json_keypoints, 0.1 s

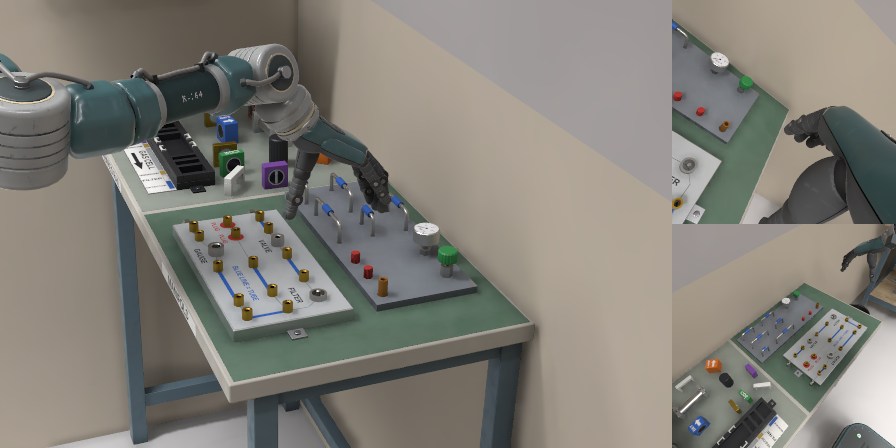R 525 -363 197, 0 0 -100, 100 0 0, 96, tips 15 -12 123, 21 106 124, 4 106 125, -13 107 122, -28 104 102. Base. Camera 8 -1581 840, 35 82 -45, 92 -38 2
{"arm": {"points": [525.0, -362.8, 316.8, 466.8, -362.5, 196.9, 582.8, -362.5, 196.7], "thumb": [14.9, -12.0, 123.1], "index": [21.1, 105.6, 124.2], "middle": [3.9, 106.3, 125.3], "ring": [-12.5, 106.7, 121.6], "little": [-28.1, 104.4, 102.2]}, "base": [0.0, 0.0, 0.000]}

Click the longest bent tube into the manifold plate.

{"arm": {"points": [524.4, -362.7, 301.1, 466.2, -362.2, 181.2, 582.2, -362.1, 181.0]}, "base": [0.0, -0.1, 0.000]}
